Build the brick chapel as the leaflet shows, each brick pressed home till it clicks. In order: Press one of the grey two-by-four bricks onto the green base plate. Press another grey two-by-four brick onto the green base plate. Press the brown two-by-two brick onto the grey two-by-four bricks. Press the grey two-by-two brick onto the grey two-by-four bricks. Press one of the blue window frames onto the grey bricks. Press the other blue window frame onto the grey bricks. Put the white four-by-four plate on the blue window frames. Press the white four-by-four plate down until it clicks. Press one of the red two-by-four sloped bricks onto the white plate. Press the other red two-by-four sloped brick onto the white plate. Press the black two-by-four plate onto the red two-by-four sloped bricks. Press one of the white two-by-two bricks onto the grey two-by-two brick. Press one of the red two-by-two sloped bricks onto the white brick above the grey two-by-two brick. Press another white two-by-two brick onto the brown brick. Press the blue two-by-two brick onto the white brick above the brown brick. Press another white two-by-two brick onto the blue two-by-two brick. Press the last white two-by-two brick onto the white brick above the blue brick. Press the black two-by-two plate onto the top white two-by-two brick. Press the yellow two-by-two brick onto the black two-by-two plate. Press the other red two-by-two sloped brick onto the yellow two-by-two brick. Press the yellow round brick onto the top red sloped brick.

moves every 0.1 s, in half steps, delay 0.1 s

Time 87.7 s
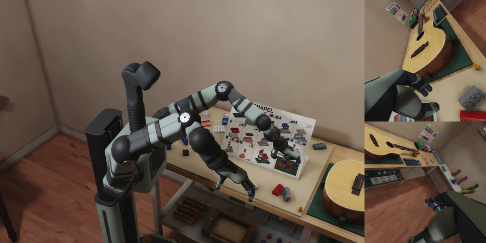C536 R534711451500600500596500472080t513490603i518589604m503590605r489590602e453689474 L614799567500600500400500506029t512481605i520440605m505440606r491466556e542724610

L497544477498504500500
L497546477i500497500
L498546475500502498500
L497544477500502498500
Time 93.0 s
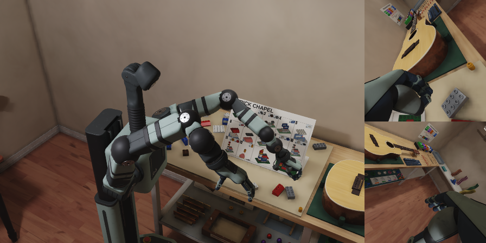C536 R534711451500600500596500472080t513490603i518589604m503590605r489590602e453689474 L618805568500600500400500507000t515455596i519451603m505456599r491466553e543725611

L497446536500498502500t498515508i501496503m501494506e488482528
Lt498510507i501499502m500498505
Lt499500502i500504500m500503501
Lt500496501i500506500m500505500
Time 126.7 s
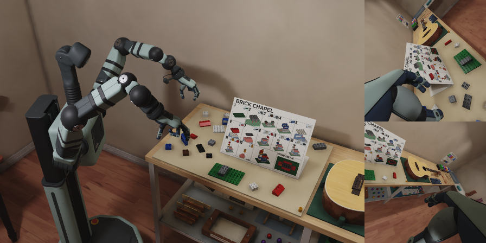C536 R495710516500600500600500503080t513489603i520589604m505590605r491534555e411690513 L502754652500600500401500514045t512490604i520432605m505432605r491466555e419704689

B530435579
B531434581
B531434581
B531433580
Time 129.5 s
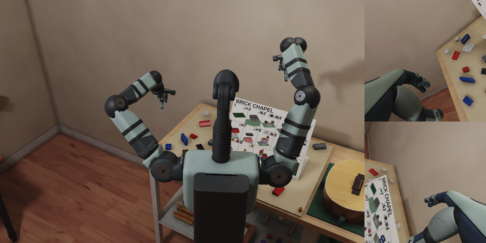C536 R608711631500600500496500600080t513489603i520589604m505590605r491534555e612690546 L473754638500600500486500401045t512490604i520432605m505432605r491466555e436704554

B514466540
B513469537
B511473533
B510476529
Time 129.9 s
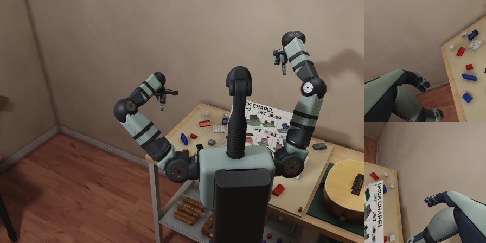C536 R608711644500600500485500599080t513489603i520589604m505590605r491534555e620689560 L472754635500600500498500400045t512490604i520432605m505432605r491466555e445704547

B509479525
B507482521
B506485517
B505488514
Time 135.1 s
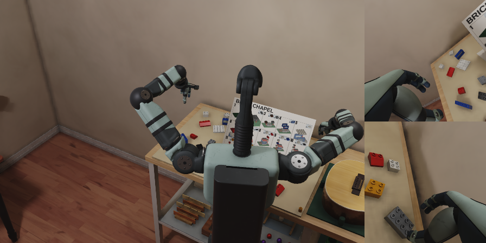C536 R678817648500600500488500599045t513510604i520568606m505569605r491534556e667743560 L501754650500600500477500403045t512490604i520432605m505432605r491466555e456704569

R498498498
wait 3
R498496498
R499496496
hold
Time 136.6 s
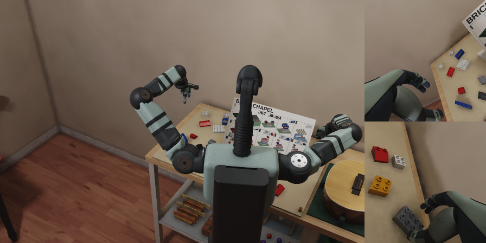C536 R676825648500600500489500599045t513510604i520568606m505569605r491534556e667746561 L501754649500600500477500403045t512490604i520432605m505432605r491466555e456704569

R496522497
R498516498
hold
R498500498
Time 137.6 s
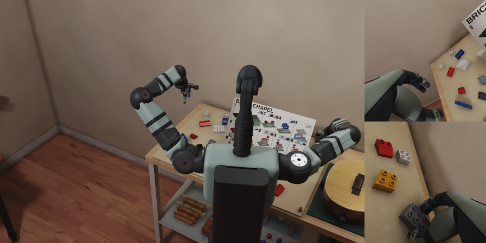C536 R676829648500600500489500599037t513514604i520564606m505565605r491534556e666748562 L501754649500600500477500403045t512490604i520432605m505432605r491466555e456704569

Rt500504500i500495500m500495500
R498496498t500504500i500494500m500495500
R500482498t500504500i500494500m500495500
R501462496502498500500t500499500i500499500m500495500
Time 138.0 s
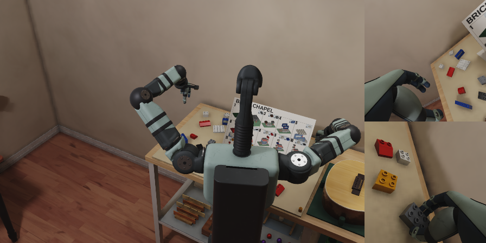C536 R676828648500600500489500599029t513517605i520559606m505559605r491534556e667748561 L501754649500600500477500403045t512490604i520432605m505432605r491466555e456704569

R501440494500492500500t500507499i500496499m500497499r500500499
R504422488500484502500t502522494i499490497m500492496r500500498
R506410485500474500500t503534487i498484495m500487494r500500497
R511404479500468500500t504536485i498482494m499484493
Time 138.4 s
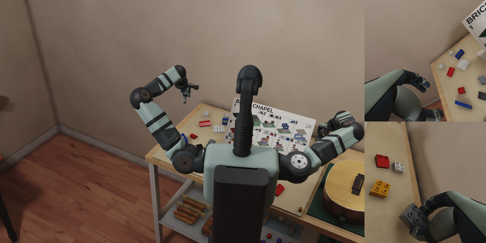C536 R677815646499600501480499598026t513519604i520558605m505558605r491534555e667742559 L501754649500600500477500403045t512490604i520432605m505432605r491466555e456704569

R509402479500464500500i498481493m499483493r500500498
R507400479500464500500r500500498
R505398481498472500500r500500498
R501394482498482500500t504535485r500500498
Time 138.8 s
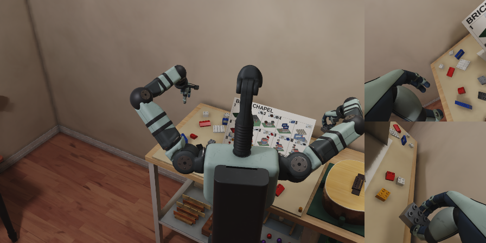C536 R679790642500600501454499589025t513520604i521557605m506558605r491534551e665730557 L501754649500600500477500403045t512490604i520432605m505432605r491466555e456704569

R494392483500488500500e476458509
R491392482500492500500r500500498
R485394482500494500500
R477396480498494500500
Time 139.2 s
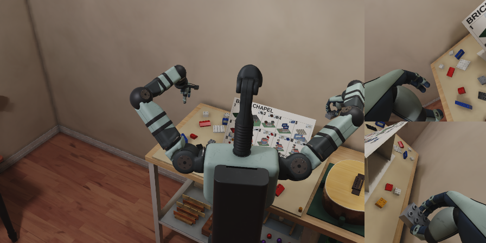C536 R678767638500600501447499585025t513519604i521557605m506558605r492534549e660719556 L501754649500600500477500403045t512490604i520432605m505432605r491466555e455704570

R457408475498490500500r500501498
R435422472500488500500
R416448467500486500500
R404470465500484500500
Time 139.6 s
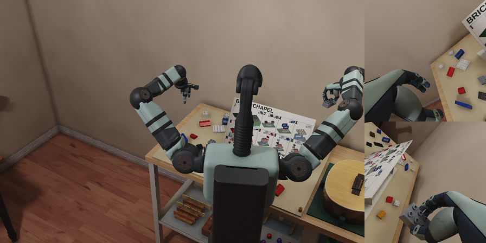C536 R665750633500600501440500580025t513519604i521557605m506558605r491535547e656709549 L501754649500600500477500403045t512490604i520432605m505432605r491466555e455704570

R398486465500484502500t505535484r500501499
R396496466500486502500
R396502468500486500500e514506476
R395504470500486500500e512510486
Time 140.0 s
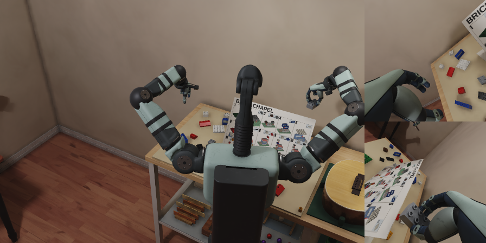C536 R642749625500600501431500573025t513520604i521557605m506558605r491536547e659708540 L501754649500600500477500403045t512490604i520432605m505432605r491466555e456704570

R395510472500486500500e509508493
R395516474500484500500e506508501
R396526476500484502500
R400534481500486502500
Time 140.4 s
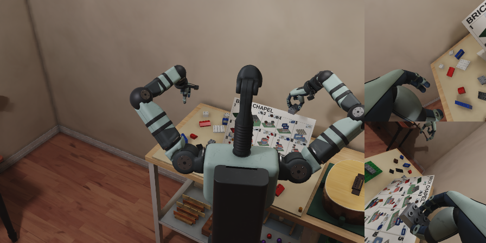C536 R619753620500600500424500564025t513520604i521557605m506558605r491536547e660710540 L501754649500600500477500403045t512490604i520432605m505432605r491466555e456704570

R403542485500486502500
R405550488500486502500
R408556490500486500500
R412558493502486500500
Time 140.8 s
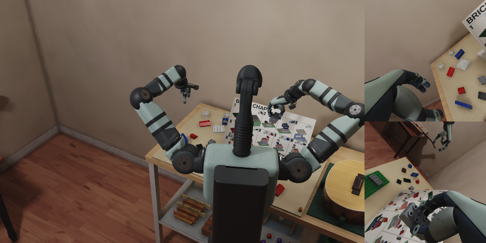C536 R598764617500600500417500556025t513520604i521557605m506558605r491536547e658710547 L501754649500600500477500403045t512490604i520432605m505432605r491466555e456704570

R412560495502486502500
R412562493500486502500
R412564493500486500500e462510567
R414562495502486500500e457514570
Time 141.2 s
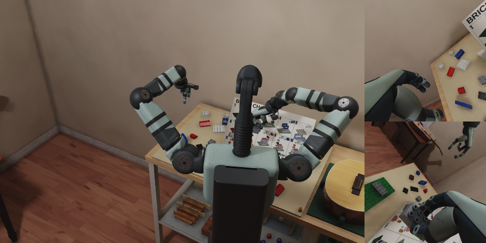C536 R578778616500600500412500547025t513520604i521557605m506558605r491536547e651711560 L501754649500600500477500403045t512490604i520432605m505432605r491466555e456704570

R414560495502486500500e449516569
R414560493500486500500
R412562493500486500500
R414560495502486502500
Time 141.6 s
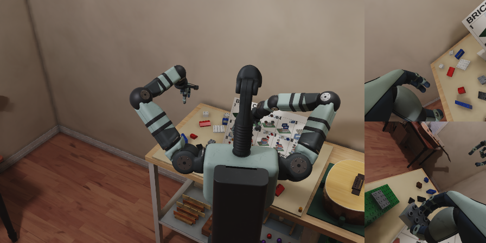C536 R559792615501600500407501537025t513520604i521557605m506558605r491536547e637715574 L500754649500600500477500403045t512490604i520432605m505432605r491466555e456704570

R414562495502486502500
R414562493500486500500
R414562493500486500500
R414560493502486500500
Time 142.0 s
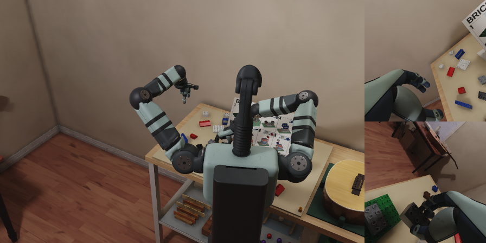C536 R539806614500600500404500526025t513520604i521557605m506558605r491536547e620722586 L500754650500600500477500403045t512490604i520432605m505432605r491466555e456704569

R416562493502486500500e421554539
R418562494502486502500e423558531
R428564495500488502500e428562524
R444562496500490500500
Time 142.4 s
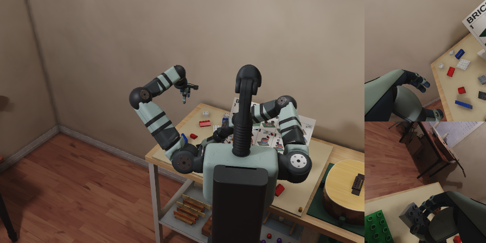C536 R523818613500600500401500517025t513520604i521557605m506558605r491536547e607731592 L500754649500600500477500403045t512490604i520432605m505432605r491466555e456704570

R468550495
R490532497t506535484i496480493
R500516498
hold
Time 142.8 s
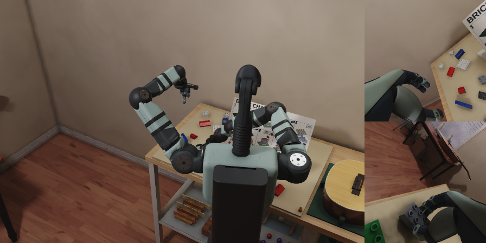C536 R516828613500600500401500514025t515520604i519558605m505557605r491536547e597740594 L500754649500600500477500403045t512490604i520432605m505432605r491466555e456704570

hold
hold
Rt500535485m500485494
hold
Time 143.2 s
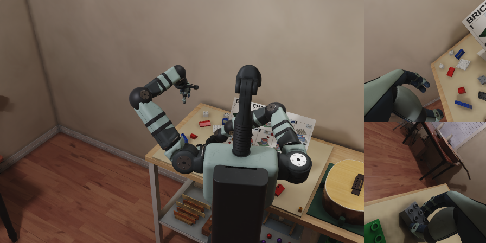C536 R516828613500600500401500514025t517520604i518558605m505556605r491536547e597740594 L500754649500600500477500403045t512490604i520432605m505432605r491466555e456704570

R504498499
hold
hold
R503498496
Rt500535485i499480493
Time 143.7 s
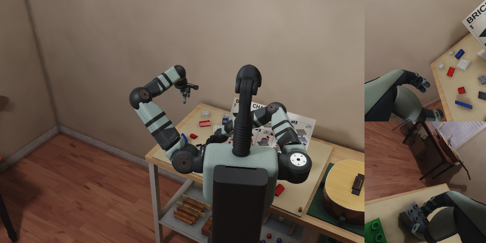C536 R517828613500600500401500514025t516520604i518558605m506557605r491536547e598740594 L500754649500600500477500403045t512490604i520432605m505432605r491466555e456704570

hold
Rt499519494i500490497m499492497
Rt501500500i499500500m500499500
Rt502500500i499501500m500500499
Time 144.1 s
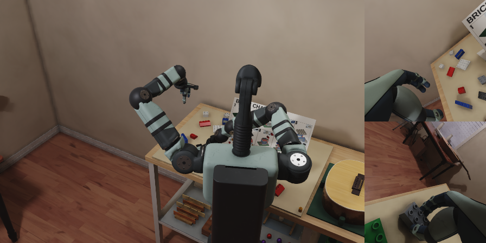C536 R517828613500600500401500514027t515519604i519558605m506558605r491536547e598740594 L500754649500600500477500403045t512490604i520432605m505432605r491466555e456704570

Rt502500500i499501500m500500499
Rt501501500i499501500m500501500
Rt500500499i499501500m500501500
Rt500496499i500505500m500505500
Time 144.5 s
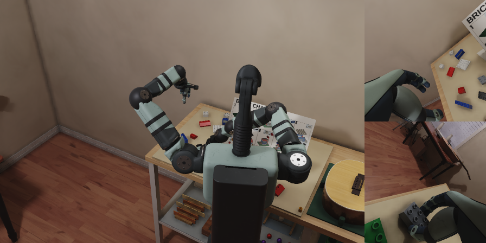C536 R517828613500600500401500514030t517517604i518560606m506559605r491536547e598740594 L500754649500600500477500403045t512490604i520432605m505432605r491466555e456704570

Rt498492500i501508500m500509500r500499504
Rt497491500i501510500m499510500r500499505
Rt497491500i501510499m499510500r500500505
Rt498491500i501511500m499510500r500499505
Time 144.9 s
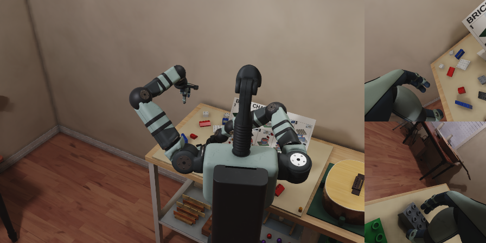C536 R517828613500600500401500514050t514508604i519571605m505570605r491535551e598740594 L500754649500600500477500403045t512490604i520432605m505432605r491466555e456704570

Rt499490500i501511500m500511500
Rt499489500i501511500m500511500r500499503
Ri500507500m500508500
Ri500503500
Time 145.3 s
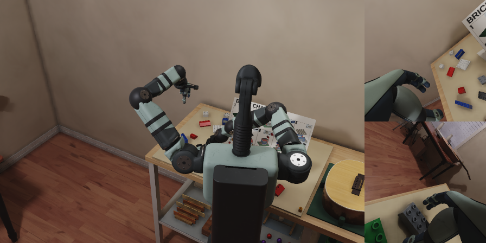C536 R517828613500600500401500514076t513496604i520585605m505583605r492534555e598740594 L500754649500600500477500403045t512490604i520432605m505432605r491466555e456704570

hold
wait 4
R502492498
R502478498
R510464500500504500500
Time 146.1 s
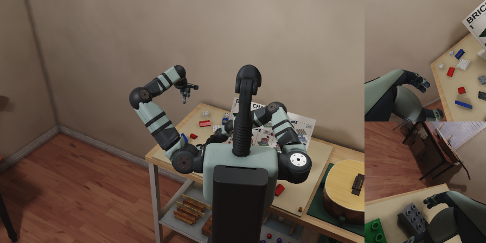C536 R517826613500600500401500514078t512494604i520585606m505584605r492534555e598739594 L500754650500600500477500403045t512490604i520432605m505432605r491466555e456704570

R524456500502510500500
R542458502500518500500
R558466505500526500500
R568474506500530500500
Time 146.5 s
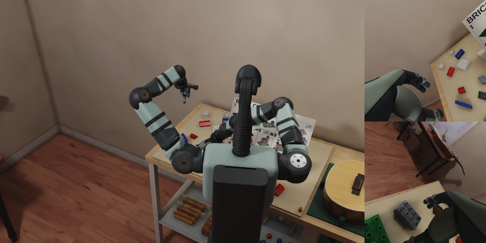C536 R525818614500600500404500527078t512494604i520585606m505584605r492534555e607731592 L500754649500600500477500403045t512490604i520432605m505432605r491466555e456704570

R570476506500530500500e561480487
R570476506500530500500e561482485
R570474504500530500500
R562476505500528500500
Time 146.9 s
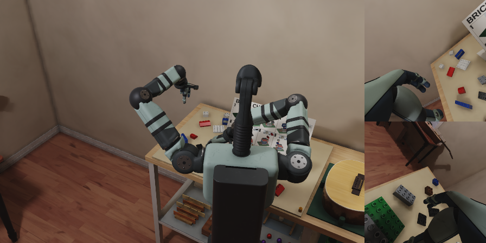C536 R539813616500600500411500546078t512494604i520585606m505584605r492534555e617728590 L500754650500600500477500403045t512490604i520432605m505432605r491466555e456704570

R548484503500522500500
R530490500500512500500
hold
hold
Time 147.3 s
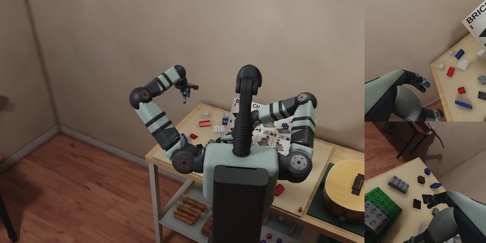C536 R548810617500600500418499558078t512494604i520585606m505584605r492534555e625724586 L500754649500600500477500403045t512490604i520432605m505432605r491466555e455704570

hold
R502498498
R502498498
B499503496
B497510489
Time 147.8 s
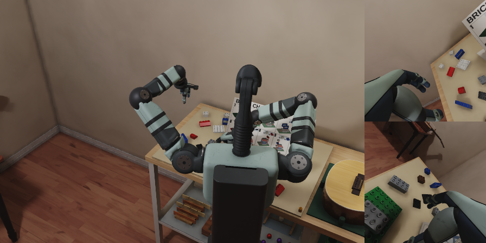C536 R548810617500600500418500558078t512494604i520585606m505584605r492534555e625723585 L500754650500600500477500403045t512490604i520432605m505432605r491466555e455704570

B495517481
B493523473
B492529466
B490536459
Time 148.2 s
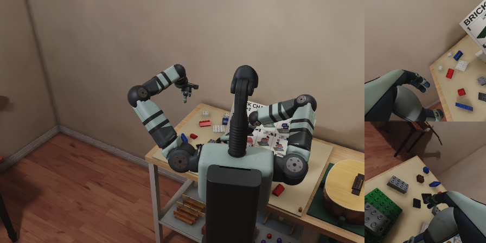C536 R546810616500600500422500563078t512494604i520585606m505584605r492534555e620723578 L502754651500600500470500405045t512490604i520432605m505432605r491466555e450704576

B489541453
B488547447
B487551442
B486555437
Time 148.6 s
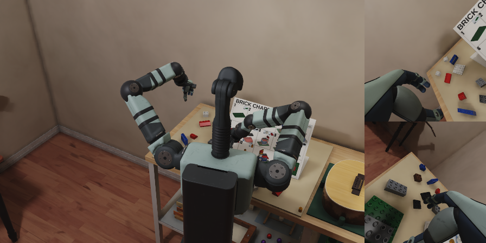C536 R542810613500600500433499574078t512494604i520585606m505584605r492534555e609723564 L503754655500600500456500410045t512490604i520432605m505432605r491466555e441704589

B486557434
B485560430
B485563428
B484565426
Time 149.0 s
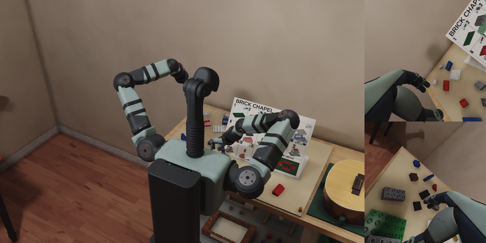C536 R537810611500600500450500587078t512494604i520585606m505584605r492534555e591724549 L507754660500600500438500421045t512490604i520432605m505432605r491466555e432704609

B484564427
B484565426
B485564427
B485561430
